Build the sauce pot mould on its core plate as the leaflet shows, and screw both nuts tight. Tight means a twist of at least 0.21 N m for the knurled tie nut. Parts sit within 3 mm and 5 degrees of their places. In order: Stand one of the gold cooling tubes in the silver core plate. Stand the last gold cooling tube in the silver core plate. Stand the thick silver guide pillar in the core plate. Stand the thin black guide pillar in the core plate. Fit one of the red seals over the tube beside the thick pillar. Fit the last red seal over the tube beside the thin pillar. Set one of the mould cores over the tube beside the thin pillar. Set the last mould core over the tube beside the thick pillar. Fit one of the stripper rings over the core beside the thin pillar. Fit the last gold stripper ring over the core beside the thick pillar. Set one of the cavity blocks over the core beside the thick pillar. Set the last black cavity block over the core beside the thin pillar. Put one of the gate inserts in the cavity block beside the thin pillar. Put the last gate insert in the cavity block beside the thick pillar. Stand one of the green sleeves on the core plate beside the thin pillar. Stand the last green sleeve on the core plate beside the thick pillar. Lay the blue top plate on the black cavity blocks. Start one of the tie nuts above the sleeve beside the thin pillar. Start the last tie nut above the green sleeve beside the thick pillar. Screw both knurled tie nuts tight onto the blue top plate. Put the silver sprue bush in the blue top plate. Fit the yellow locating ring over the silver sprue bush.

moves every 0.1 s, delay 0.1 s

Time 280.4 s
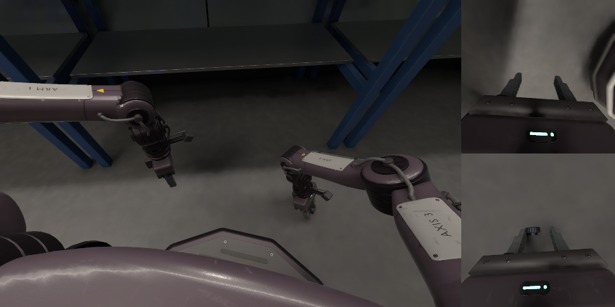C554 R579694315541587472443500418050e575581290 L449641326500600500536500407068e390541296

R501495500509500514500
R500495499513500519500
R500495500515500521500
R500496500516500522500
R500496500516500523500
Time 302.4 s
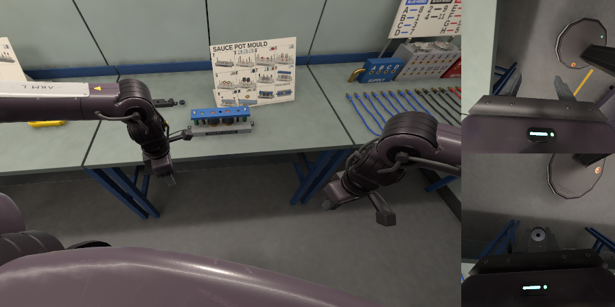C554 R570636300500600500405500470028e623544254 L449639326500600500536500407068e389540294

R500490498e499488502 L500490499e503487503
R500493498e499493501 L500493499e502493502
R500496498e499497501 Le501498502
L500497499
hold
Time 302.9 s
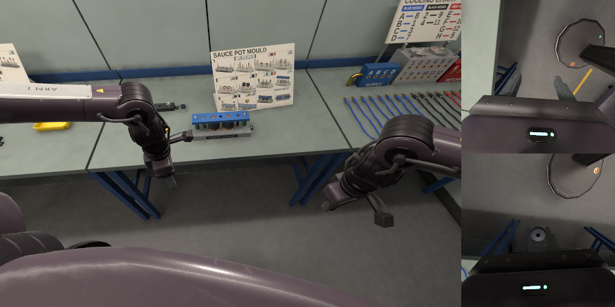C554 R570638300500600500405500470028e623545255 L449641326500600500536500407068e390541295

R500499499
hold
hold
B502501500
B506503500
B511507500
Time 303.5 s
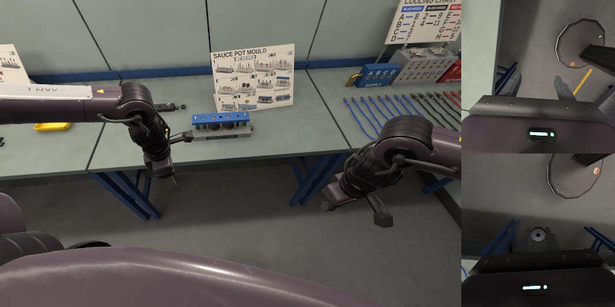C554 R570638300500600500405500470028e623545255 L449641326500600500536500407068e389541295

B516510500
B521513501
B526516501
B530519501
B534521501
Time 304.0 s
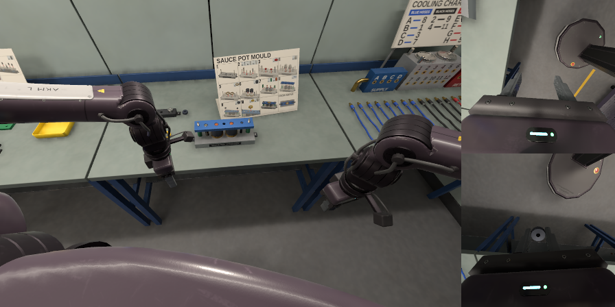C554 R570638300500600500405500470028e623545254 L449641327500600500536500407068e390541294

B538523501
B541525501
B544527501
B546528501
B548529501
